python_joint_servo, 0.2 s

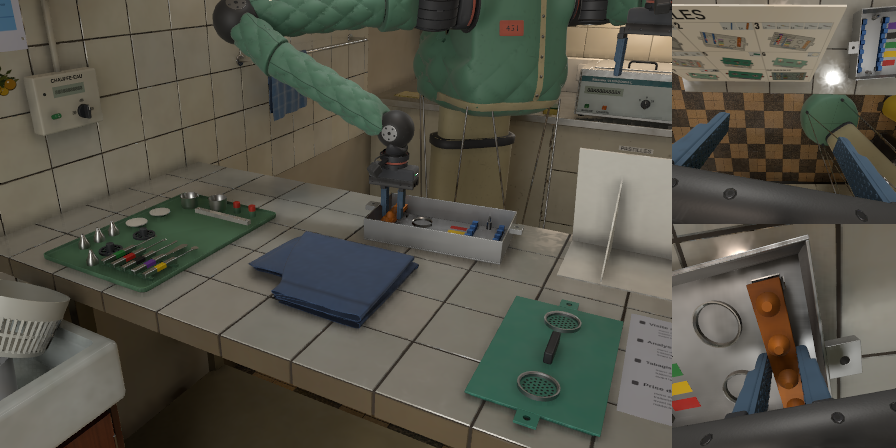R joints 78 88 -115 134 -118 65 89, 424 -449 41, 0 0 -100, -59 -81 0, 27. L joints 93 31 -82 114 -84 98 -151, 657 4 397, 0 0 -100, -81 -59 0, 110. Torso joints 854. Base. Camera 1707 -850 589, -90 18 -40, 20 98 0
right.servo_j([1.369, 1.534, -2.002, 2.345, -2.053, 1.138, 1.555])
right.gripper.move(0.027)
left.servo_j([1.629, 0.549, -1.427, 1.986, -1.460, 1.708, -2.631])
left.gripper.move(0.110)
torso.move(0.854)
base.move(0.000, 0.000, 0.000)

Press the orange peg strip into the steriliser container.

right.servo_j([1.344, 1.518, -2.010, 2.328, -2.080, 1.110, 1.569])
right.gripper.move(0.000)
left.servo_j([1.629, 0.549, -1.427, 1.987, -1.460, 1.708, -2.631])
